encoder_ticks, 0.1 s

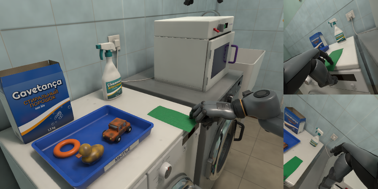R joints 99 46 -57 98 -107 98 -110, 500 35 417, 0 0 -100, 100 0 0, 96, tips 17 -13 122, 29 106 123, 6 107 125, -18 107 121. L joints -24 25 -43 113 -65 -58 103, 422 157 2, 50 0 -86, -76 -48 -44, 25, tips 17 -18 124, 26 -75 125, 6 -44 75, -13 -40 66. Torso joints 722. Camera 212 734 396, 59 -69 -43, -77 -63 -4
3175,2570,1401,3160,833,3163,792,96,17,-13,122,29,106,123,6,107,125,-18,107,121,1779,2335,1564,3331,1312,1388,3225,25,17,-18,124,26,-75,125,6,-44,75,-13,-40,66,722

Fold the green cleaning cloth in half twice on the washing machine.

3175,2570,1400,3160,833,3163,792,96,17,-13,122,29,106,124,6,107,125,-18,107,121,1781,2335,1566,3332,1316,1388,3222,20,17,-20,124,26,-73,125,6,-43,75,-13,-40,67,722
